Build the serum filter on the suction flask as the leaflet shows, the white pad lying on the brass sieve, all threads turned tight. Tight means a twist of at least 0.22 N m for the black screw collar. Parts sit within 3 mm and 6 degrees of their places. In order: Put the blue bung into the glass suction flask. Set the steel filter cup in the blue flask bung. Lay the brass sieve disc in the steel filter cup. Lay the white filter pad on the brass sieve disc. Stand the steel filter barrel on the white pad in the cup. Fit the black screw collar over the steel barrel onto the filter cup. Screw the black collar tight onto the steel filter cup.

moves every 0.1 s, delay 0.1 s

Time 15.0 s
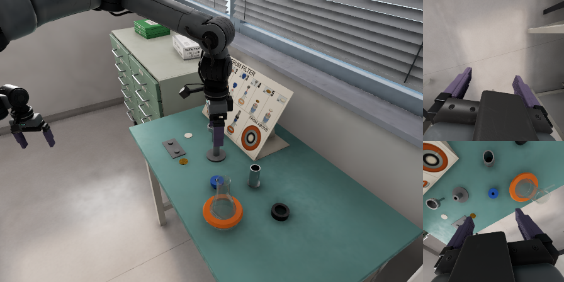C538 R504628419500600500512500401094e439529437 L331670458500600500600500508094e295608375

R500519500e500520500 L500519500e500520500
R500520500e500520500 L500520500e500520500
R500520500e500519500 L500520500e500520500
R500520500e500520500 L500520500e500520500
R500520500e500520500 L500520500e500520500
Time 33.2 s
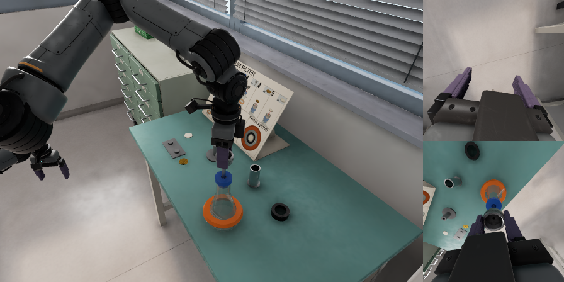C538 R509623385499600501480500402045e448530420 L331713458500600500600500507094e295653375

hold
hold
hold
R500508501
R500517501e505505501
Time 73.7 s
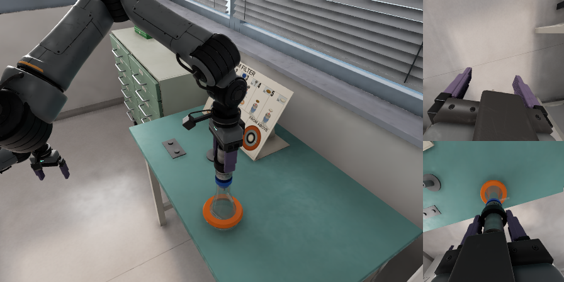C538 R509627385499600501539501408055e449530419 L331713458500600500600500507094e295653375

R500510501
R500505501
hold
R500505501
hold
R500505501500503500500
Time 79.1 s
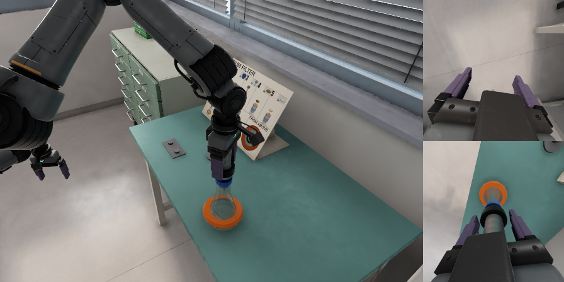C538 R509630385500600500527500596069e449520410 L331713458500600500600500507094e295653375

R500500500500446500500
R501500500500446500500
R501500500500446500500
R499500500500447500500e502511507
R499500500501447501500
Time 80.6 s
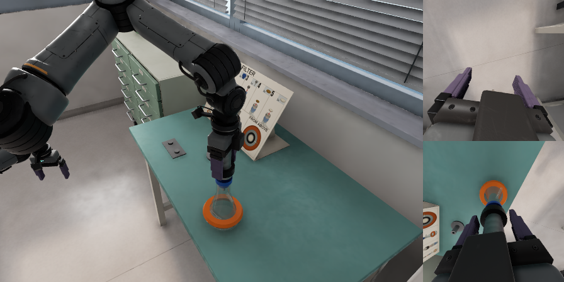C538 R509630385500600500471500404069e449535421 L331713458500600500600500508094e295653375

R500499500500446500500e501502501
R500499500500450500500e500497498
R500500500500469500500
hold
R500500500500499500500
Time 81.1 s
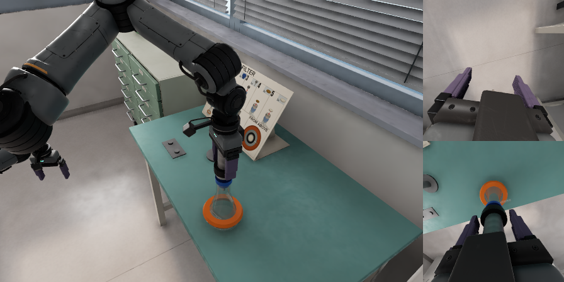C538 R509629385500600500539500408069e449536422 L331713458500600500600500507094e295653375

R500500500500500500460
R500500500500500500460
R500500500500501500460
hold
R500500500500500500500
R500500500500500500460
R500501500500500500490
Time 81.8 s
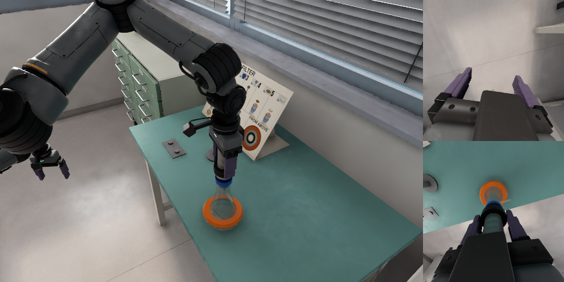C538 R509629385500600500539500408056e449536422 L331713458500600500600500508094e295653375

R500501500500500500490
R500501500500500500490
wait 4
R500503500
R500504500500504500500
R500505500500523500500
R500505500500543500500e499490494
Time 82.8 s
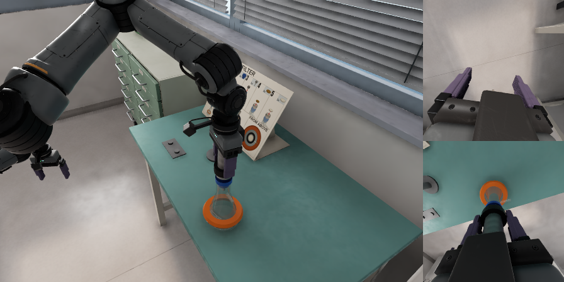C538 R509629385499600501524501403055e450535421 L331713458500600500600500508094e295653375

R500505500500552500500e499487492
R500505500500554500500e500488492
R500505500500555500500e501489492
R500505500500555500500e501489491
R499505500500555500500e501488490
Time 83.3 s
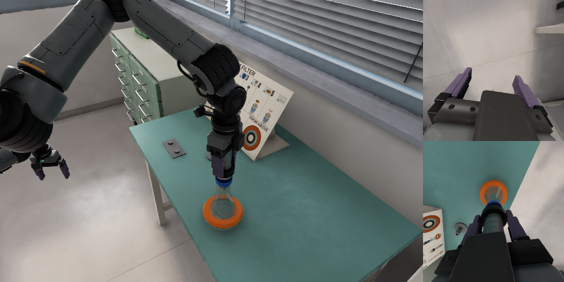C538 R509630385500600500430500429055e449527416 L331713458500600500600500508094e295653375

R499505500500554500500e501488489
R499505500500554500500e502489488
R499505499500555500500e502489488
R499505499500555500500e503489487
R499505500500554501500
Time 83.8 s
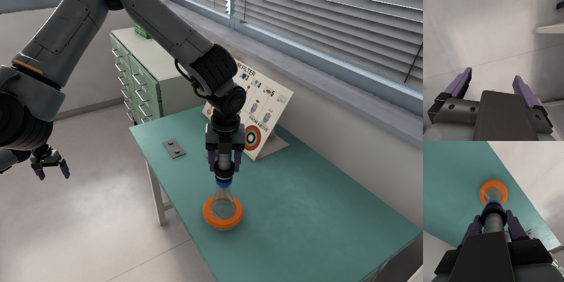C538 R509630385500600500403500524055e449520410 L331713458500600500600500508094e295653375

R499505500500554500500
R499505500500555500500
R499505500501555500500e504489482
R499505500501554500500e504489481
R499505500501554500500e504491483
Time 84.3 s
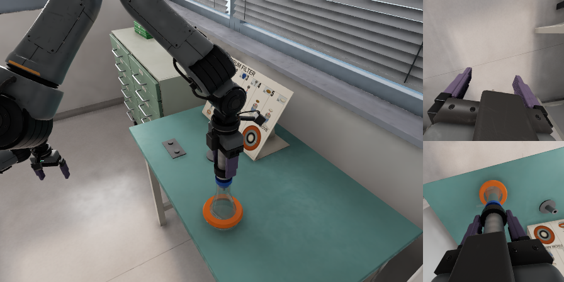C538 R509630385500600500472500596055e449513402 L331713458500600500600500508094e295653375

R499505500501555500500e505491482
R499505500501555500500e505492482
R499505500501555500500e504494485
R499505500501554500500e503498493
R499505500501554500500e503502500
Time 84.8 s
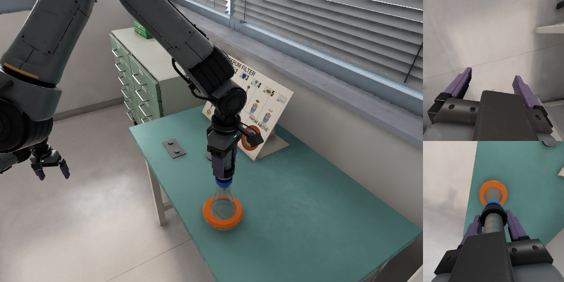C538 R509630385500600500568500573055e450509395 L331713458500600500600500507094e295653375

R499505500500555500500e503501499
R499505500500555500500e502502501
R499505500501555499500e502501498
R499505500500555499500e502501500
R500505500500554500500e503500496
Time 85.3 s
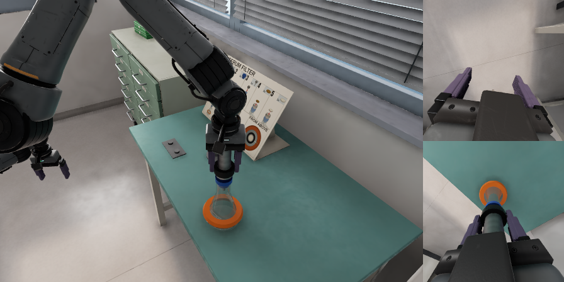C538 R509630385499600500597500477055e450509395 L331713458500600500600500507094e295653375

R500505500500550500514
R500503500500532499500
R499501500
hold
hold
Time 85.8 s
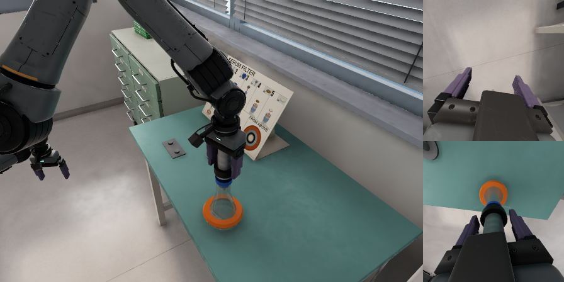C538 R509630385500600500576500435069e451508392 L330713458500600500600500508094e295653375

hold
hold
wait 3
R501500500500477500500
R501500500500454500500
R500500500500447500500
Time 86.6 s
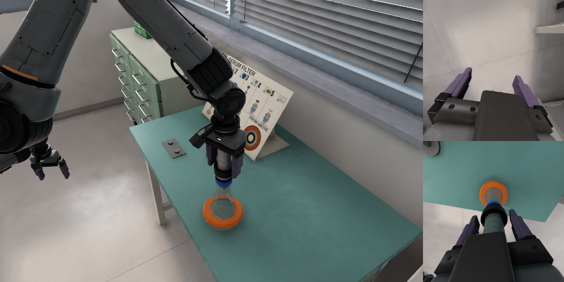C538 R509630385500600500584500446069e450509393 L331713458500600500600500507094e295653375

R500500500500447500500
R500500500500447500500
R500500500500446500500
R500500500500446500500
R500500500501446500500e500509512
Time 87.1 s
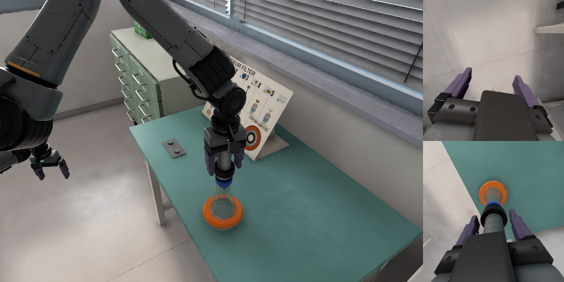C538 R509630385500600500584500554069e449516405 L331713458500600500600500508094e295653375

R500500500501446500500
R500501500500447500500
R500501500500447499500
R500500500500446500500
R500500500500447500500e501511510
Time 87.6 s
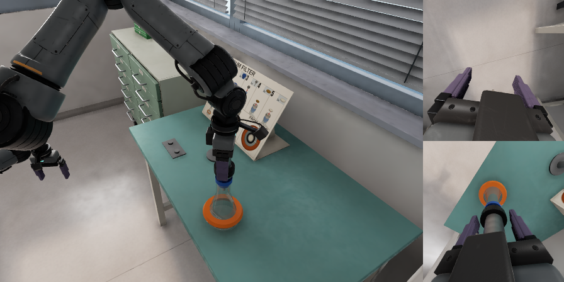C538 R509630385500600500506500600069e449521411 L331713458500600500600500507094e295653375

R501500500500447500500
R500500499500446500500
R499500500500446500500
R500501500501447500500
R501500500501447500500e502511506
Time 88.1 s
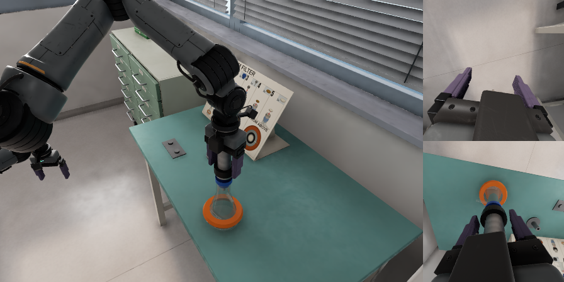C538 R509630385500600500412500547069e449530418 L331713458500600500600500508094e295653375

R500500499500446500500
R500500500500446500500
R500500500500447500500
R500500500500447500500e500503502
R500500500500446500500e500496498
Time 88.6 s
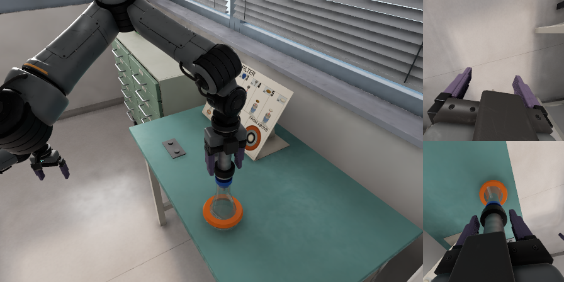C538 R509630385500600500410500457069e450536422 L331713458500600500600500508094e295653375

R500500500500446500500e500499500
R500500500500447500500e500498499
R500500500500447500500
R500500500500446500500e501509504
R500500500500450500500e500504502
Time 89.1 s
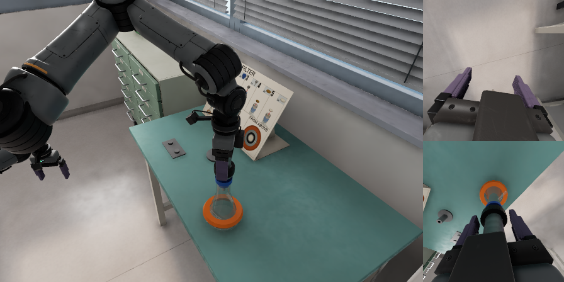C538 R509630385500600500491500400069e450536422 L331713458500600500600500507094e295653375

R500500500501470500500
R500500500500490500500
hold
R500500500500500500460
R500500500500500500460
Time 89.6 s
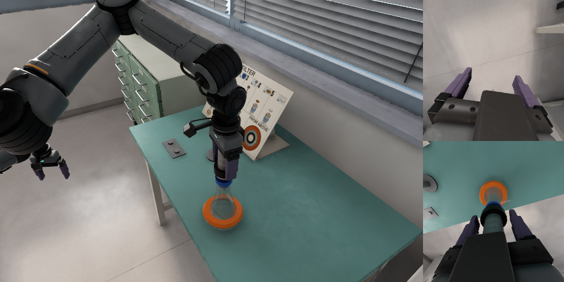C538 R509630385500600500539500408069e450537423 L331713458500600500600500507094e295653375

R500500500500500500460
hold
hold
R500500500500500500460
R500500500500500500490
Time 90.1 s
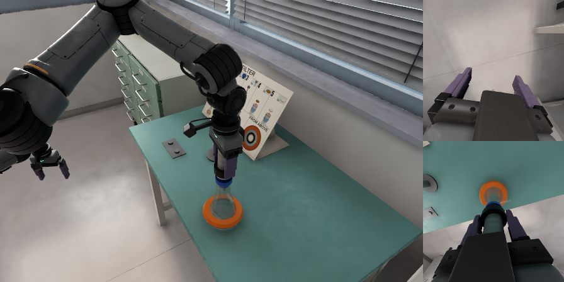C538 R509630385500600500539500408055e450537423 L331713458500600500600500508094e295653375

R500500500500500500490
R500500500500500500490
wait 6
R500502500 L504495511505501498476
R500504500500504500500 L509489522509501497500
R500505500500523500500 L512484528512502496500
R500505500500544500500e500489493 L514482530514503496500
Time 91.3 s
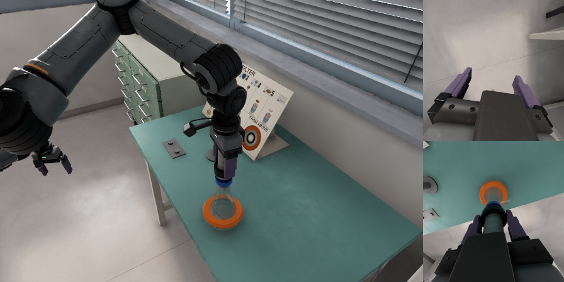C538 R509630385500600500532500405055e450537423 L333710464503600509600496506090e295652376

R500505500500553500500e500486492 L517479531515503495500
R500505500500554500500e500488492 L519476532515504495500
R500505500500554500500e501489492 L521473531516505495500
R500505500500555500500e501489491 L524471529517506495500
R500505500500555500500e501488490 L525470525516506495500
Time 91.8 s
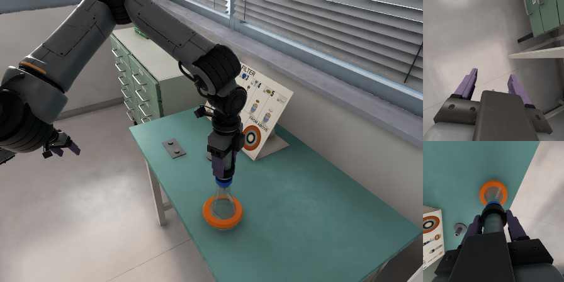C538 R509630385499600500430500429055e449529417 L345695484515591540599487494070e295650382

R500505500500555500500e501488490 L526468524516507494500
R500505500500554499500e501488490 L527467521516507494500
R500505500500554499500 L529466518516508494500
R500505500501555500500 L530465515515508494500
R500505500501555500500 L531464512515508494500
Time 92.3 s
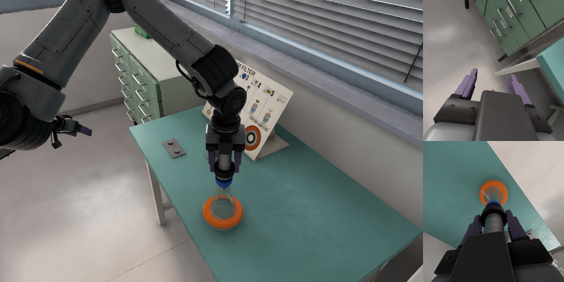C538 R509630385500600500401500514055e449523413 L359678495529575560596481477070e296649385

R500505500500555500500e502489486 L532464509515509494500
R500505500500555500500e502488485 L532464506515509494500
R500505500500554500500e503489485 L533464502515509494500
R500505500500554500500e503490484 L533464498514510495500
R500505500500555500500e503491484 L533465494513511494500
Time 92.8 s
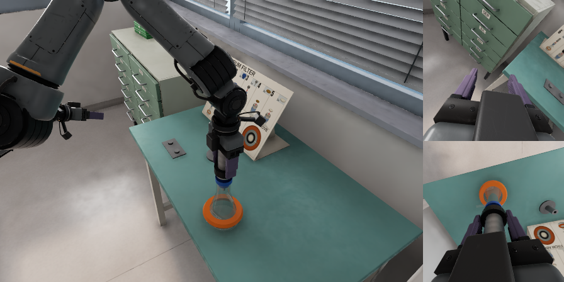C538 R509630385499600500472500596055e450514403 L380656498549549572587482453070e299647388

R500505500500555500500e504491484 L533465491513511494500
R500505500500554499500e505491483 L533466488513511494500
R500505500500554499500e505492483 L533467485513511494500
R500505500501555500500e504497490 L532469482513512494500
R500505500501555500500e503501495 L531470479512512494500
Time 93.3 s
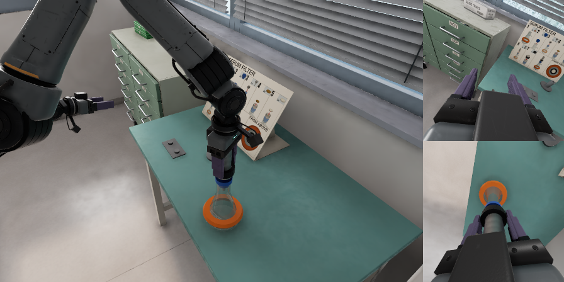C538 R509630385500600500569500573055e451510395 L398637491569525568572488432070e302646389

R500505500500555500500e503503501 L530472476511512494500
R500505500500554500500e503501498 L528475473510512495500
R500505500500554500500e503501499 L525478473510512495500
R500505500500555499500e503500496 L522481473509511495500
R500505500500555499500e505496488 L518484476507510496500
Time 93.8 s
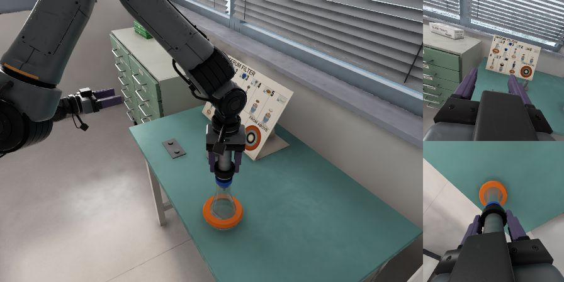C538 R509630385500600500597500477055e451509394 L414624477584505554554497416070e304645389

R500505500501551500500e505496485 L515488478506509497500
R500505500501531500500e504498490 L508493487
R500505500500511500500
L500500500
hold
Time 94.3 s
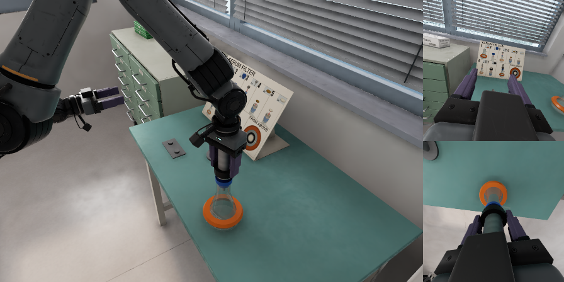C538 R509630385499600500575501434055e452507390 L418620471588500548548500412070e304645389

R500503500
R500496500500496499500
R500486500500491499500
R501473500500478500500e483494511
R501463501500465500500e479495517
R498458504500455500500e475493515
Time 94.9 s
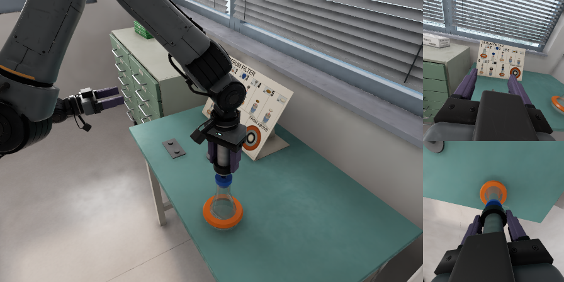C538 R509622385500600500590500456055e445505394 L418620471588500548548500412070e304645389

R494458508500450500500e473493512
R485470519500448500500e471497516
R477484531500448500500e470501521
R473495537500448500500e470505525
R472500538500447500500e472507524
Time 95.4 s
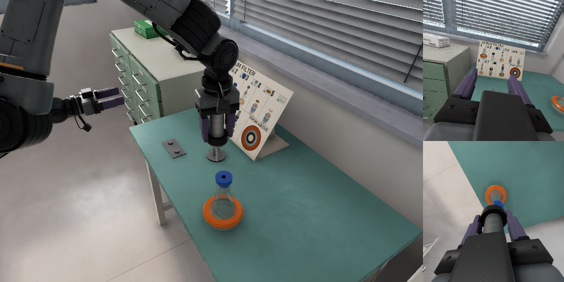C538 R501607395500600500587500549055e428504404 L418620471588500548548500412070e304645389

R472502538500447500500 L500500500
R473502537500448500500
R472502537500448500500
R472501538501448500500
R472501538500448501500e473510512
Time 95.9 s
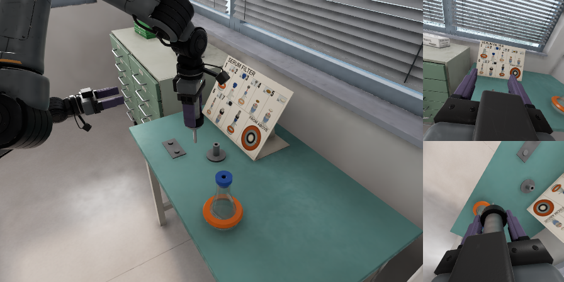C538 R484608416500600500503500600055e411510416 L418620471588500548548500412070e304645389

R473502538500448500500e474510510
R473502537501448500500e475507507
R472501538501447500500e477506505
R472501538500447500500e478509506
R472501538500448500500e479512507
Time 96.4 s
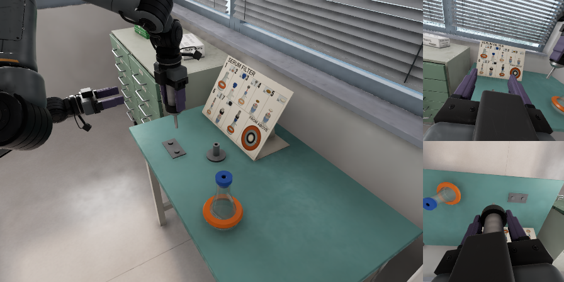C538 R468610437500600500416500554055e397516420 L418620471588500548548500412070e304645389

R472501538500448500500e480513507
R472502537500448500500e482513507
R472502537501448500500e485511506
R473501537501448500500e489508503
R474501536500451500500e495501499
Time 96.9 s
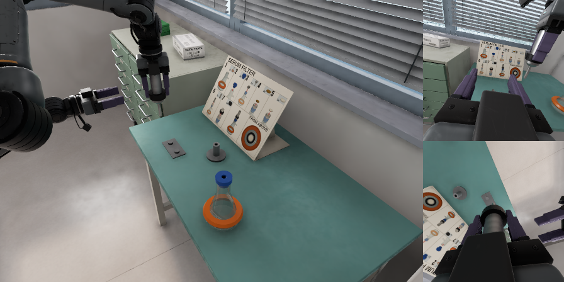C538 R454611456500600500406500467055e388521423 L418620471588500548548500412070e304645389

R476501533500455500500e497501500 L501500501e497498504
R479500529501460500500e496506503 L507499504e498494511
R481501526501465500500e496508505 L514500507e502490516
R484500522500470500500e501502502 L521500510
R488500518500475500500e503499500 L524500512e515484517
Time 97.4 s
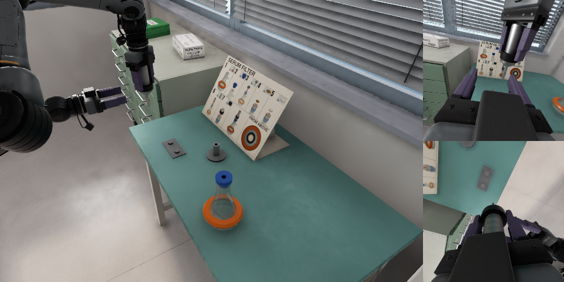C538 R439612474500600500467500405055e385524425 L422620473588500548548500412070e306641395

R491499514500480500500e502501501 L525500512e513481520
R493499511500486500500e500503502 L523500512e512480519
R495500506501493500500e500502501 L519500510e511481517
L516500508e509483514
R500498499500500500500 L513500506e508486510
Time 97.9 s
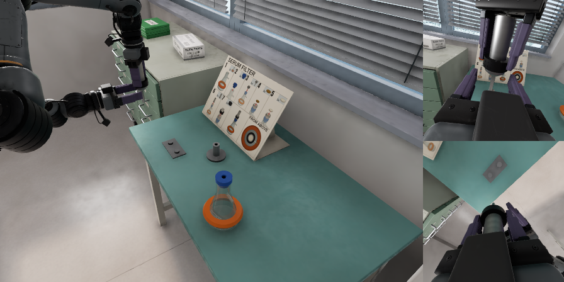C538 R435613480500600500495500400055e386525425 L434620480588500548548500412070e311632403

R501498500 L509500505500500500460e506489507
L505500503500500500460
L502500501500500500460
L500500500500500500460
L500500500500500500460
